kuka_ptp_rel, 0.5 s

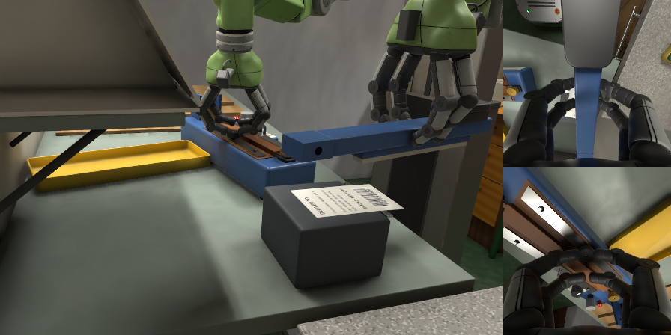R joints -31 35 30 32 127 134 -159, 544 70 76, -11 -13 -99, 76 -65 0, 17, tips 19 -17 130, 18 16 131, -18 9 129, -18 -10 129. L joints 26 -7 82 39 118 151 1, 483 396 160, 0 0 -100, 1 100 0, 29, tips 18 22 146, 18 -22 146, -18 -23 146, -18 22 146. Torso joints 823. Base. Camera 926 732 292, -50 -79 -35, -85 52 5

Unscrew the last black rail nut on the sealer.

R: PTP_REL {A1 2.26, A2 0.85, A3 -8.73, A4 11.98, A5 6.46, A6 3.97, A7 55.09}
R: GRIP(30.8)
R: SET_thumb({thumb_x 0.0, thumb_y -5.6, thumb_z 0.3})
R: SET_index({index_x 0.0, index_y 7.7, index_z -0.5})
R: SET_middle({middle_x 0.0, middle_y 10.5, middle_z 0.3})
R: SET_ring({ring_x 0.0, ring_y -10.5, ring_z 0.3})
L: PTP_REL {A1 0.04, A2 -0.35, A3 0.30, A4 0.13, A5 -0.06, A6 0.09, A7 -0.11}
L: GRIP(14.2)
